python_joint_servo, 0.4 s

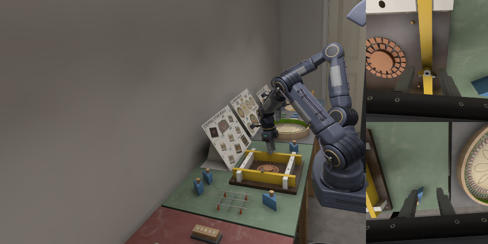R joints 30 10 22 106 -26 64 3, 392 -331 1017, 0 0 -100, -1 -100 0, 36. L joints -41 56 0 87 -14 57 44, 391 -106 906, -11 2 -99, -13 -99 0, 46. Torso joints 523. Base. Camera 100 1275 1564, 49 -82 -30, -87 -48 -13
right.servo_j([0.527, 0.171, 0.381, 1.852, -0.458, 1.118, 0.054])
right.gripper.move(0.036)
left.servo_j([-0.718, 0.969, 0.003, 1.513, -0.240, 0.999, 0.776])
left.gripper.move(0.046)
torso.move(0.523)
base.move(0.000, 0.000, 0.000)

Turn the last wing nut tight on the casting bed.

right.servo_j([0.528, 0.170, 0.381, 1.853, -0.458, 1.117, 0.054])
left.servo_j([-0.747, 0.937, -0.014, 1.558, -0.263, 0.944, 0.805])
